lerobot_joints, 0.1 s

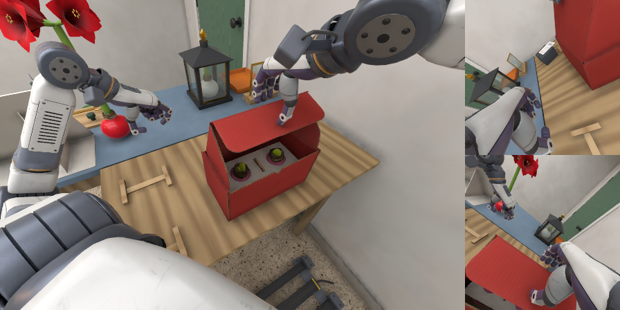R joints 120 16 -90 104 93 -52 38, 436 145 1077, 8 13 -99, 49 86 15, 61, tips 15 9 124, 21 85 125, 4 85 126, -13 86 122, -27 87 109. L joints -15 58 58 127 88 -101 -4, 344 441 959, 1 0 -100, -94 34 -1, 25, tips 16 -19 107, 17 -75 107, 6 -43 74, -10 -40 66, -21 -39 59. Torso joints 575. Base. Head 32 47. Camera 117 42 1286, 58 35 -74, 52 -85 0
{"right_j1.pos": 119.8, "right_j2.pos": 15.6, "right_j3.pos": -90.1, "right_j4.pos": 104.5, "right_j5.pos": 93.2, "right_j6.pos": -51.8, "right_j7.pos": 38.2, "right_grip.pos": 64, "right_thumb_x.pos": 14.5, "right_thumb_y.pos": 9.0, "right_thumb_z.pos": 124.1, "right_index_x.pos": 21.2, "right_index_y.pos": 84.8, "right_index_z.pos": 125.4, "right_middle_x.pos": 4.3, "right_middle_y.pos": 85.2, "right_middle_z.pos": 125.5, "right_ring_x.pos": -12.6, "right_ring_y.pos": 85.6, "right_ring_z.pos": 122.0, "right_little_x.pos": -27.5, "right_little_y.pos": 87.3, "right_little_z.pos": 109.0, "left_j1.pos": -15.4, "left_j2.pos": 58.4, "left_j3.pos": 57.8, "left_j4.pos": 127.2, "left_j5.pos": 87.7, "left_j6.pos": -101.0, "left_j7.pos": -4.0, "left_grip.pos": 26, "left_thumb_x.pos": 16.2, "left_thumb_y.pos": -19.5, "left_thumb_z.pos": 106.6, "left_index_x.pos": 16.8, "left_index_y.pos": -74.7, "left_index_z.pos": 107.3, "left_middle_x.pos": 6.3, "left_middle_y.pos": -43.4, "left_middle_z.pos": 73.7, "left_ring_x.pos": -9.6, "left_ring_y.pos": -40.4, "left_ring_z.pos": 65.9, "left_little_x.pos": -21.5, "left_little_y.pos": -39.3, "left_little_z.pos": 59.2, "t1.pos": 575.3, "forward.pos": 0.0, "left.pos": 0.0, "turn_left.pos": 0.0, "pan.pos": 31.5, "tilt.pos": 47.4}

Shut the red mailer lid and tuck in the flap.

{"right_j1.pos": 117.2, "right_j2.pos": 18.7, "right_j3.pos": -93.0, "right_j4.pos": 111.7, "right_j5.pos": 82.4, "right_j6.pos": -46.3, "right_j7.pos": 46.2, "right_grip.pos": 65, "right_thumb_x.pos": 15.2, "right_thumb_y.pos": 7.7, "right_thumb_z.pos": 124.2, "right_index_x.pos": 21.2, "right_index_y.pos": 84.7, "right_index_z.pos": 125.4, "right_middle_x.pos": 4.3, "right_middle_y.pos": 84.4, "right_middle_z.pos": 125.4, "right_ring_x.pos": -12.6, "right_ring_y.pos": 85.6, "right_ring_z.pos": 122.0, "right_little_x.pos": -27.5, "right_little_y.pos": 87.9, "right_little_z.pos": 108.9, "left_j1.pos": -15.4, "left_j2.pos": 58.5, "left_j3.pos": 57.8, "left_j4.pos": 127.1, "left_j5.pos": 87.7, "left_j6.pos": -101.0, "left_j7.pos": -4.0, "left_grip.pos": 26, "left_thumb_x.pos": 16.4, "left_thumb_y.pos": -19.1, "left_thumb_z.pos": 106.3, "left_index_x.pos": 16.8, "left_index_y.pos": -74.7, "left_index_z.pos": 107.2, "left_middle_x.pos": 6.3, "left_middle_y.pos": -43.4, "left_middle_z.pos": 73.8, "left_ring_x.pos": -9.6, "left_ring_y.pos": -40.4, "left_ring_z.pos": 65.4, "left_little_x.pos": -20.9, "left_little_y.pos": -38.6, "left_little_z.pos": 58.8, "t1.pos": 575.2, "forward.pos": -0.1, "left.pos": 0.1, "turn_left.pos": 0.0, "pan.pos": 31.4, "tilt.pos": 47.4}
